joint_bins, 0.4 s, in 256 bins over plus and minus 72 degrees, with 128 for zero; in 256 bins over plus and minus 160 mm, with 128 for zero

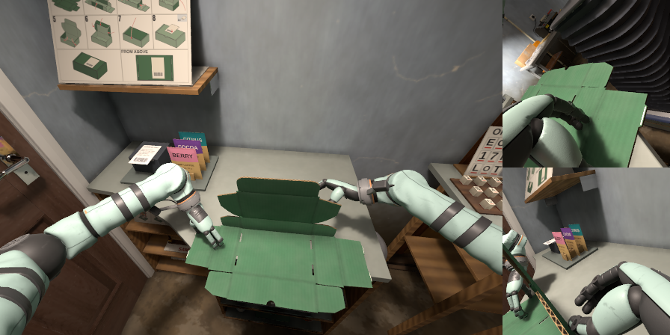R joints 51 53 -46 88 137 -56 23, 505 -91 939, -47 74 -48, 86 51 -6, 12, tips 12 27 104, 18 52 105, 4 52 105. L joints 47 49 -43 86 131 -101 -55, 443 193 814, 0 -2 -100, 50 87 -2, 66, tips 12 0 104, 18 -79 105, 3 -79 105. Torso joints 235. Base. Head 8 34. Camera 148 11 1367, 74 11 -66, 14 -99 -2

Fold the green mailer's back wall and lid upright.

150 136 94 147 93 131 183 122 129 117 128 128 135 128 128 135 128 128 128 128 128 128 128 128 162 129 128 129 128 128 128 128 128 128 128 128 128 128 128 128
